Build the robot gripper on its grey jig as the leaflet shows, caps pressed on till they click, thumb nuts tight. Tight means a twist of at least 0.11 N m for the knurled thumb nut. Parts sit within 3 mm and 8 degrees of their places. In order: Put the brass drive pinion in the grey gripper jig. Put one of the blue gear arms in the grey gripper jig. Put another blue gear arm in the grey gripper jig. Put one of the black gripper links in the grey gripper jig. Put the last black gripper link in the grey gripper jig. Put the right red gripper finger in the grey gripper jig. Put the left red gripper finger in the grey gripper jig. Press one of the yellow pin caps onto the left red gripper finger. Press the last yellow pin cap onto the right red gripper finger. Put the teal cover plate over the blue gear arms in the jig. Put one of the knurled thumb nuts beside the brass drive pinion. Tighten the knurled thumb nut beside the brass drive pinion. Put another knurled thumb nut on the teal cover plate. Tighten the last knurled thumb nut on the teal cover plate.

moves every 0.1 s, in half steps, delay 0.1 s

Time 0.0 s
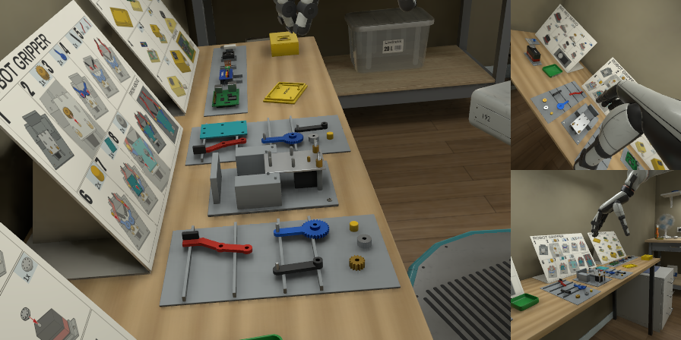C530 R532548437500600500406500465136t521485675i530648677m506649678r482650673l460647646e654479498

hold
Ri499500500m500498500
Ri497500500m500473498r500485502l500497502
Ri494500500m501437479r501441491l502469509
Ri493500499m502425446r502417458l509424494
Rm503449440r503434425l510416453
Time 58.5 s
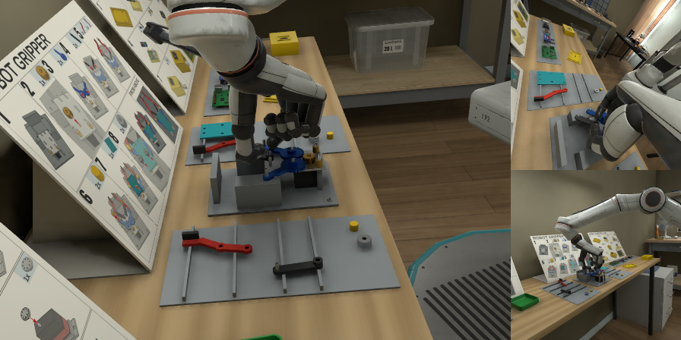C530 R499600437491599506566501575003t524549654i525585657m509561602r486557591l470556582e574516454

R519484437499476497500m499501502r500500502l500500502
R521492425499472497500m499501502l500499502
R525498418497468496500r500500501
R524502420497468496500m500500501
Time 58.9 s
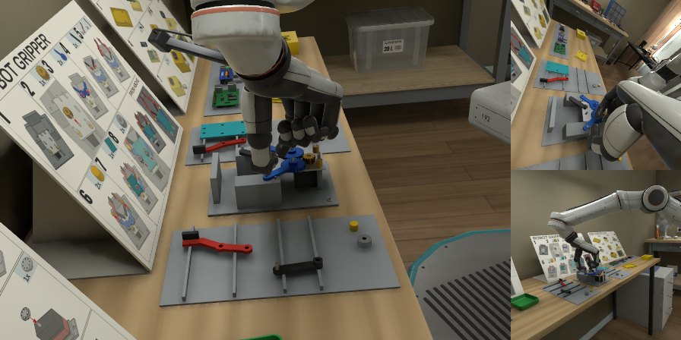C530 R503597422493600504550500587004t524549654i526585657m508562605r486557593l469555584e578516449

R523506417497468496500l501500500
R523510417497468496500
R522514419497470496500
R521514420497470496500
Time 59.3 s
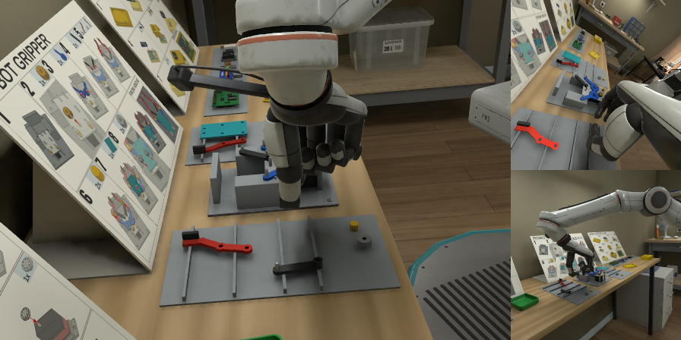C530 R509599403496600501527500596004t524549654i526586657m509562605r486557594l470555585e582520440

R519518428497472496500
R517518436497474496500
R513518452497480496500
R509516466497484498500
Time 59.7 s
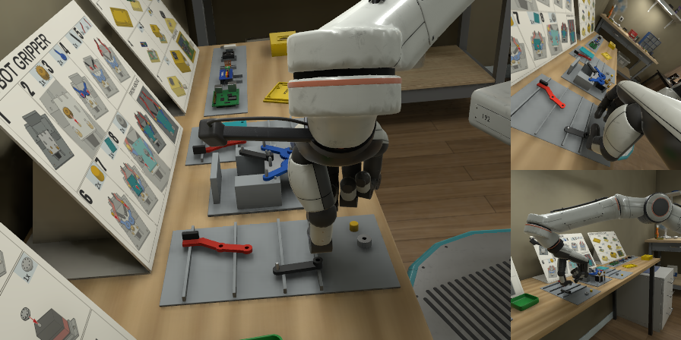C530 R513603388500600501507499600004t524549654i526586657m509562605r486557594l470555585e585528431

R505514482497490501500
R502508492497494501500
R501504498
hold
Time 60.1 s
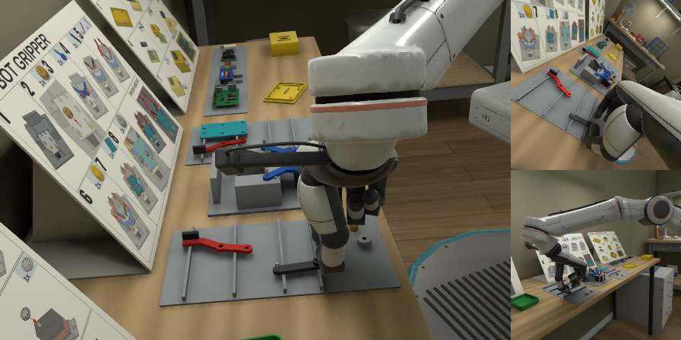C530 R514606384500600500500500600004t524549654i526586657m509562605r486557594l470555585e586530429

hold
hold
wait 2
R500496504
hold
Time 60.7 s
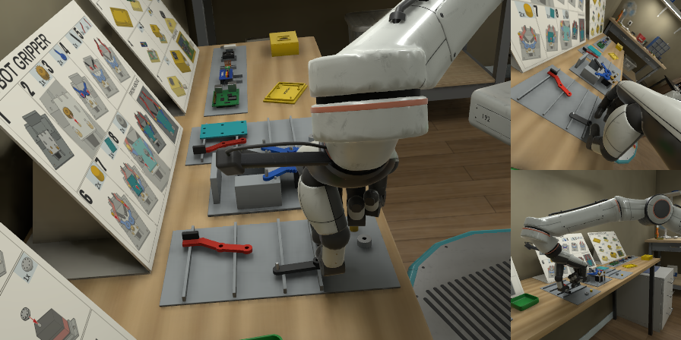C530 R514607384500600499500501600004t524549654i526586657m509562605r486557594l470555585e586530429

hold
hold
R496502503
R489506503
R486512504
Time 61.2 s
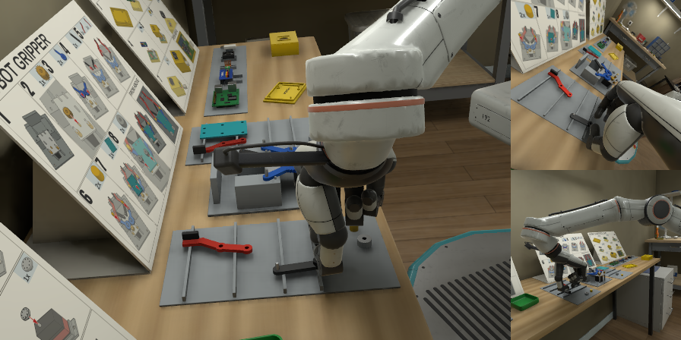C530 R513607384500600499500501600004t524549654i526586657m509562605r486557594l470555585e586530429

R487514502500500500500
R492514502
R496512503
R499506502
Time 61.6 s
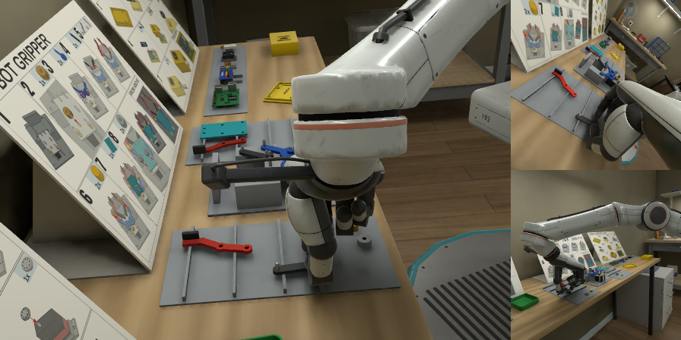C530 R511610384501600500500500600004t524549654i526586657m509562605r486557594l470555585e584534428

R499502502
hold
R501500503
Rt501502500i500497499
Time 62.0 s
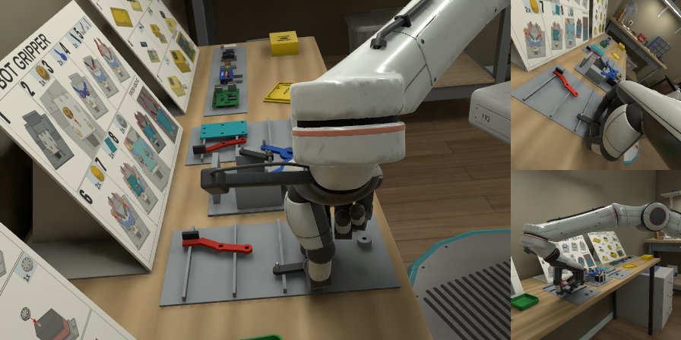C530 R510611384500600499500501600004t524549654i526586657m509562605r486557594l470555585e583535428

Rt500505500i500494499
Ri500495500
Rt500503500i500495500
Rt500503500i500495500
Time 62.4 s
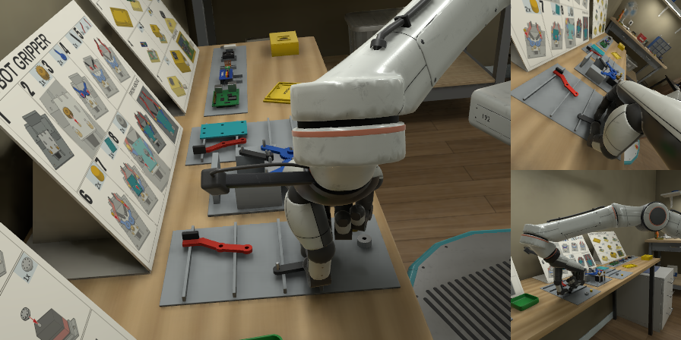C530 R511611384500600499500501600000t524553654i526581657m509562605r486557594l470555585e583535428

Rt500498500i500499499
Rt501501499i501497498m500500499r500500499l500500499
Rt501505497i501494496m500500496r500500496l501500496
Rt501508496i501492496m500500495
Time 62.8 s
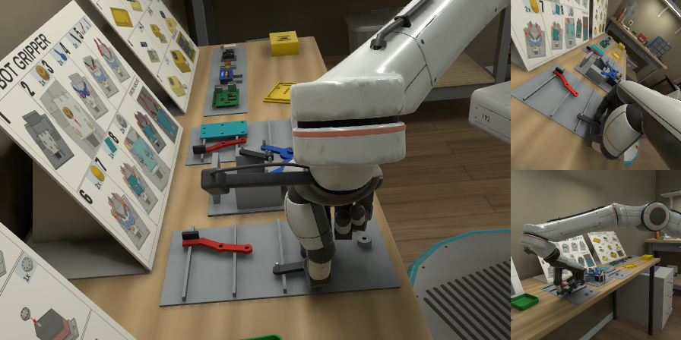C530 R511611384500600499500501600000t524552655i526580657m509562604r486557593l470555584e583535428

Rt501508497m500500495r500500496l501501496
Rm500500495r500500496l501501496
Rm500500496r500500496
Rm500500496r500501496l500501497
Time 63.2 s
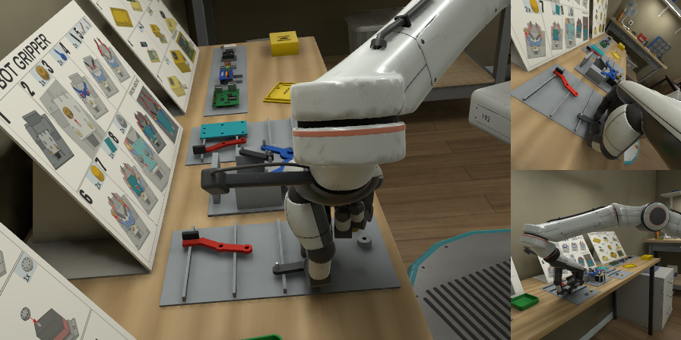C530 R511611384500600499500501600000t524552655i526580657m509562597r486557587l470556578e583535428

Rm500500496r500501496l500501497
R502492505m500500496r499501496l500501497
R499484511500496500500m500501496r499501496l500501497
R496474523500492500500
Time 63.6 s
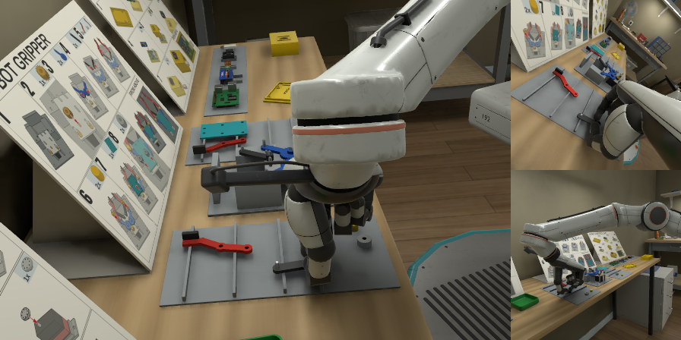C530 R510611384500600499500501600000t524552655i526579657m509562592r486558582l470558574e583535428

R495470538498490499500t501508496m500502498r500502498l500501498
R490464556497486501500
R486460570497480501500
R483458584497476501500m500500499r499502499l500501500
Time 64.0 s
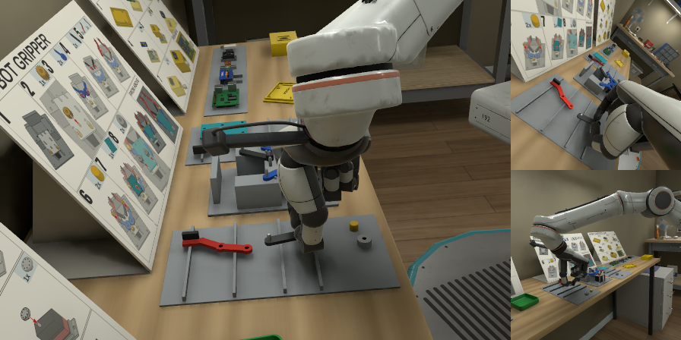C530 R508604394500600498490502599000t524552655i526579657m509564590r486560580l469559572e586522434

R480458594500476500500
R480462599500476500500
R479468600498474499500
R481476592500476500500
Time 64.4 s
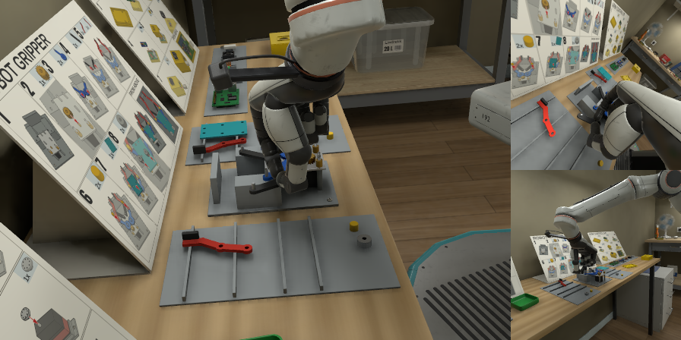C530 R504597414501600496471504596000t524552655i526579657m509564589r485561579l468560572e591503449

R483486580500482500500
R487498564500486500500
R489508549501488503500
R495514529501492503500
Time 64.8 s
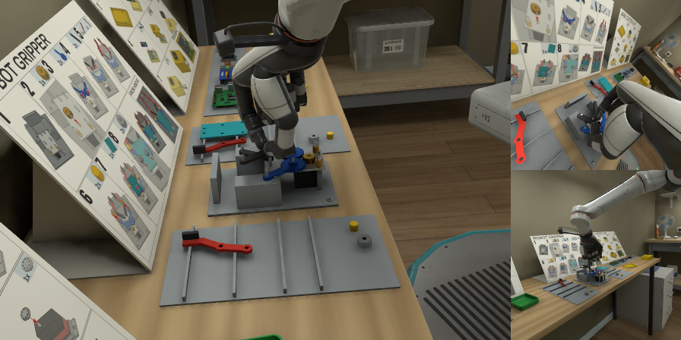C530 R500595430502600495458506590000t524552655i526579657m509564589r485561579l468560572e596494460

R499514513502494501500
R500506504
hold
hold
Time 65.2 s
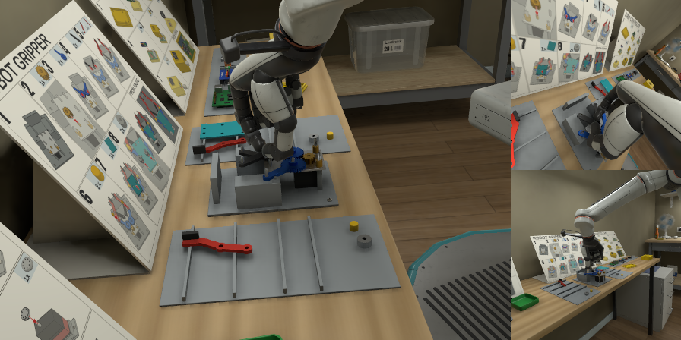C530 R499598432502600496454505589000t524552655i526579657m509564589r485561579l468560572e596493462

R502498501
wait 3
R502500501
hold
R502498501
hold
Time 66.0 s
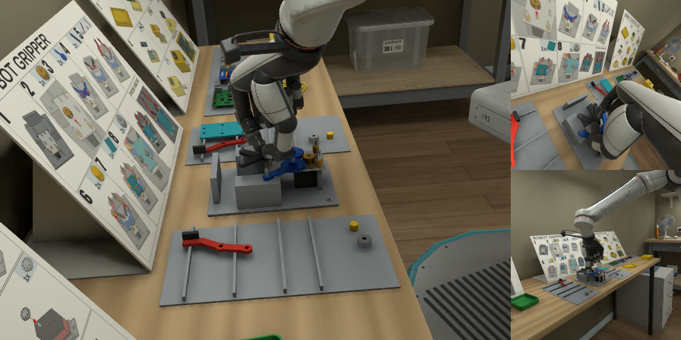C530 R499598432502600496454505589000t524552655i526579657m509564589r485561579l468560572e596493462

hold
R500500500498500499500
R499502502497502496500
R499504502500502496500
R499504502
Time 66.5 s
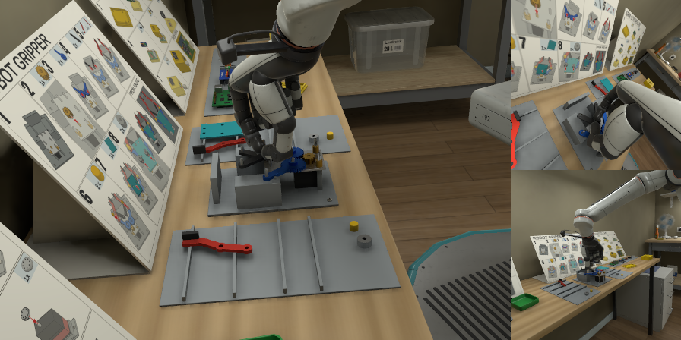C530 R499598432503600495455506589000t524552655i526579657m509564589r485561579l468560572e596494461

R501504503
R501504503
R502504501
R502506501
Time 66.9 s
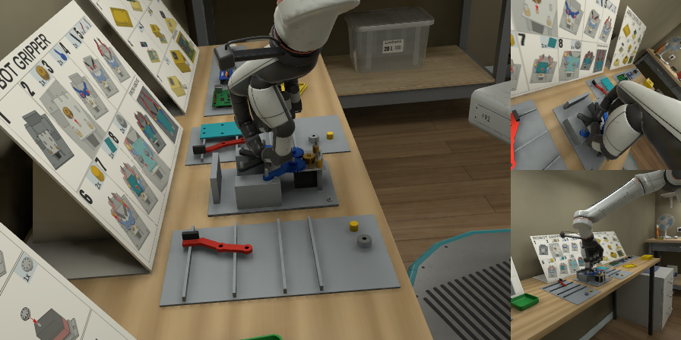C530 R499600432504600495455506589000t524552655i526580657m509564589r485561579l468560572e595494461

hold
hold
hold
R502504501498500503500
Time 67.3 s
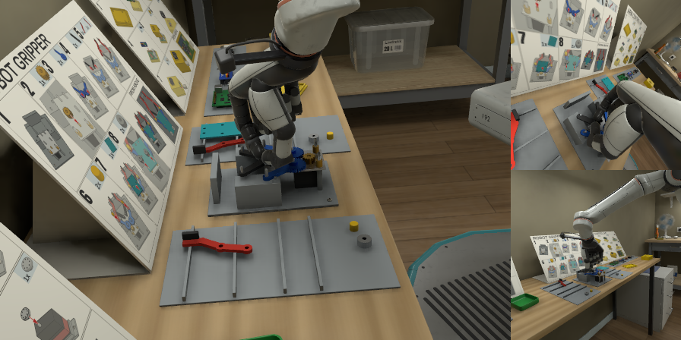C530 R499600432504600495455506589000t524553655i526580657m509564589r485561579l468560572e595495461

R502508501499500506500
R502508501499500506500
R502504501t501506497i501494497
R502502501499500502500t500502499i500498499
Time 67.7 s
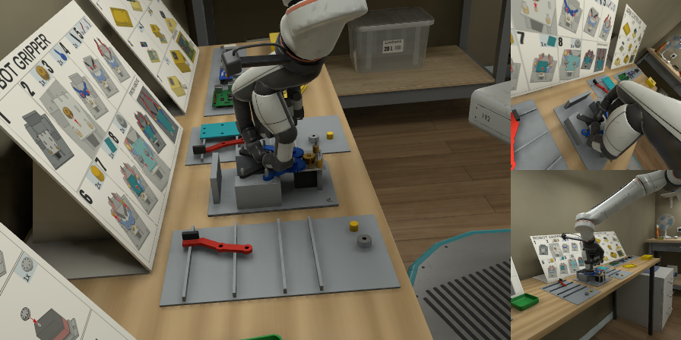C530 R499602432501600494455505589000t524553655i526580657m509564589r485561579l468560572e595494461

Rt500499500i500501500
Rt500498500
Rt500497500i500502500
Ri499504500m500499504r500499502l500499502
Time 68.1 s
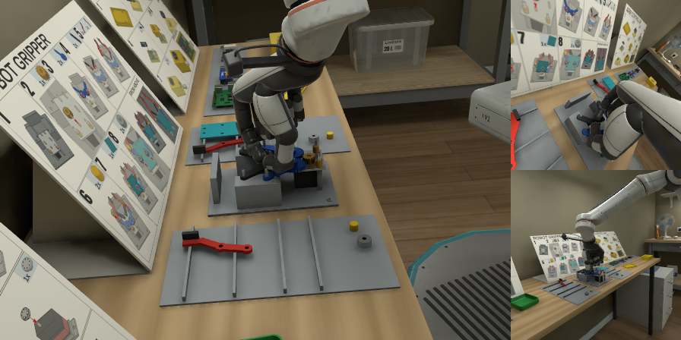C530 R499602432500600494455505589000t524551655i526581657m509564589r485561579l468560572e596494461

Rm500499508r501495505l501496504
Rm500499508r500499507l502495506
Rm500501506r500499505l501499505
Ri500499500m500502505l501500504
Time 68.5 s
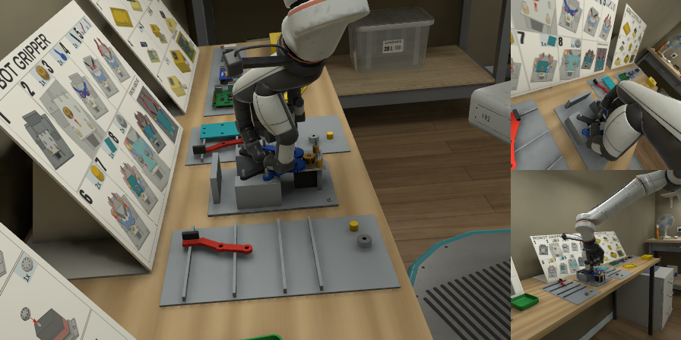C530 R499602432500600494455505589002t524550655i525585657m509562597r486558586l469555577e596494461

Rm500500503r500500503
Rm499500503r500500503l500500502
Rm499500503r500500503l500500502
Rt500499500i500501499m500500503r500500503l500500502
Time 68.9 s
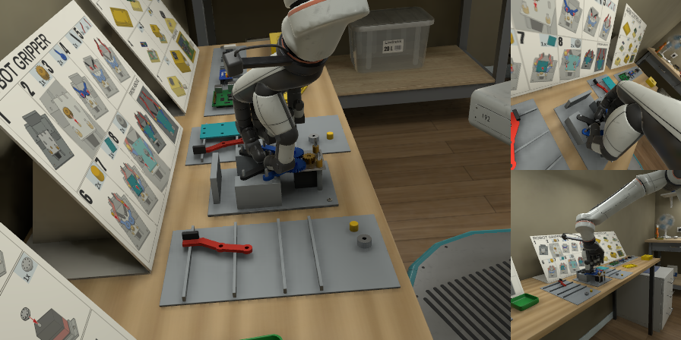C530 R499602432500600494455505589003t524550655i525584657m509563601r486558589l469556581e596494461

R500488504r500500503l501500503
R496478511m500499502r500500503
R484470528502500501500m500499502r500499502
R474472547
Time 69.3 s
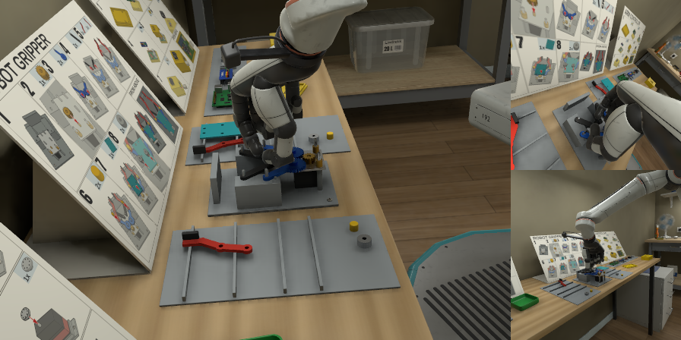C530 R498599434500600494455505589004t524549655i525585656m509562604r486558593l470556584e596493462

R462480568503500499500
R455490585
R450502591502500501500
R451512589503498502500
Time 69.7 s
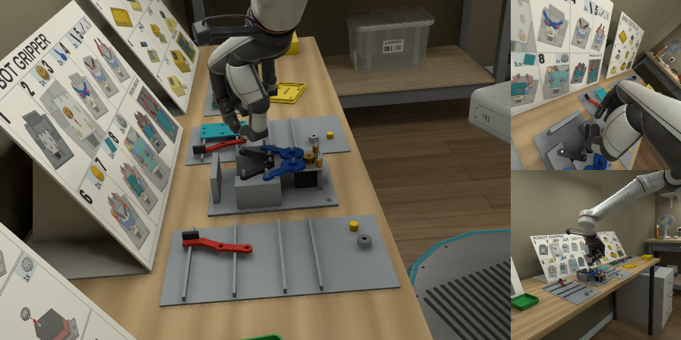C530 R489596449501600496455504589003t524549655i525585656m509562605r486557594l470556584e594493467

R457522581
R464528569503500502500
R475534550
R484532530503500502500
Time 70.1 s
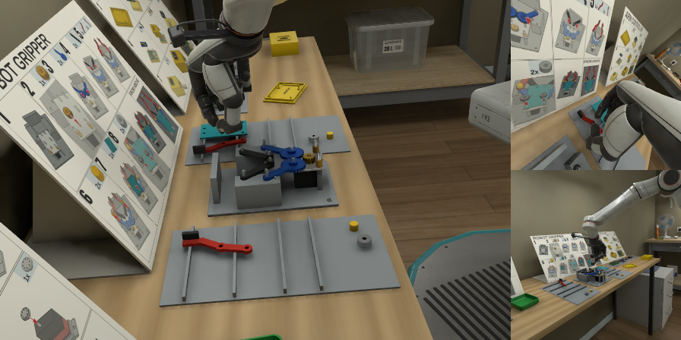C530 R479602466501600498454502589003t524549655i525585656m509562605r486557594l470556584e588495472

R493524517
R499514506
R502506501
hold
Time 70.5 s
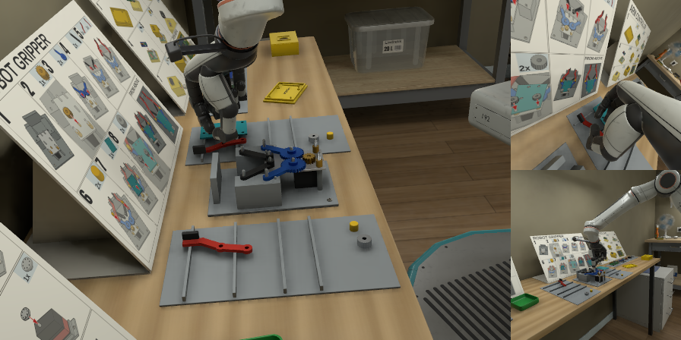C530 R478606469500600499454501589003t524549655i525585656m509562605r486557594l470556584e585497472

hold
R497504498
R493508496
R491512495
R492514498
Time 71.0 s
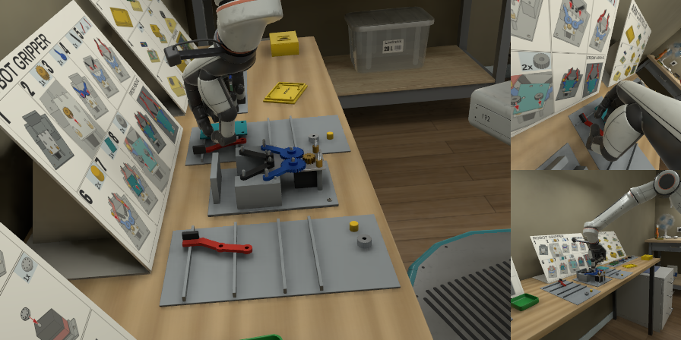C530 R477608468500600499454501589003t524549655i525585656m509562605r486557594l470556584e584498472

R497514498
R498510499
R500506500
R502504501500498500500
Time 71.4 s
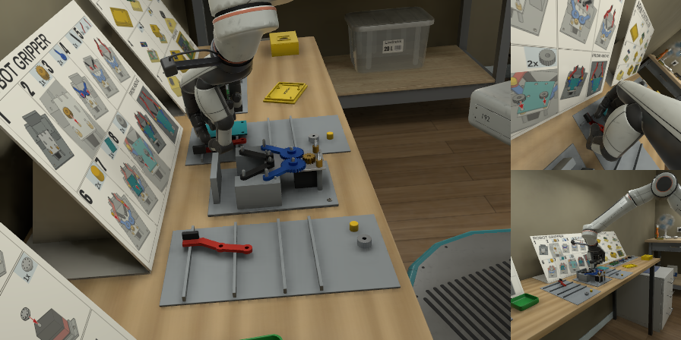C530 R475611467500600499454501589003t524549655i525585656m509562605r486557594l470556584e582500471

hold
hold
Rt500503500i500498500
Rt500505500i500496500
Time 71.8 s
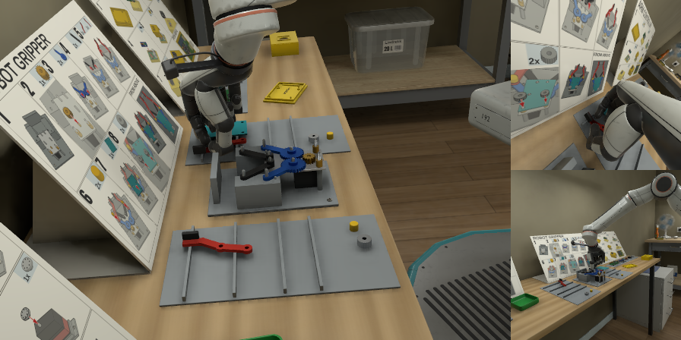C530 R475611467500600499453501588003t524549655i525585656m509562605r486557594l470556584e582500471

Ri500495500
Rt501504500i501495500
Ri501495500
Rt500498500i500498500
